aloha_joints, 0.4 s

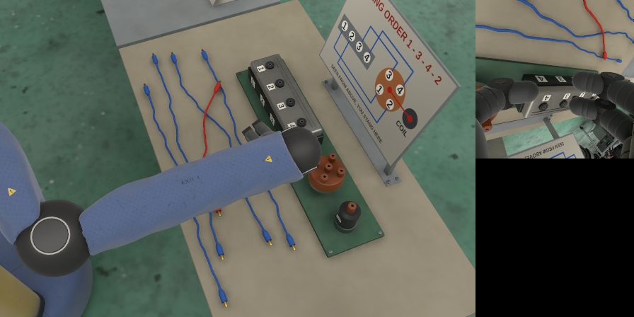R joints -63 39 75 79 -79 13 -12, 77 -965 206, 57 14 -81, 59 61 53, 33, tips 0 -29 159, 15 27 160, -15 27 160. Torso joints 930. Base. Camera -581 -921 1251, 52 2 -85, 3 -100 -1
[-1.092, 0.675, 1.311, 1.375, -1.372, 0.234, -0.203, 0.22, 0.000, -0.029, 0.159, 0.015, 0.027, 0.160, -0.015, 0.027, 0.160, 0.930, 0.000, 0.000, 0.000]

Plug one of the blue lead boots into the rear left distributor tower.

[-1.131, 0.683, 1.290, 1.362, -1.397, 0.211, 0.068, 0.22, 0.000, -0.029, 0.159, 0.015, 0.027, 0.160, -0.015, 0.027, 0.160, 0.930, 0.000, 0.000, 0.000]
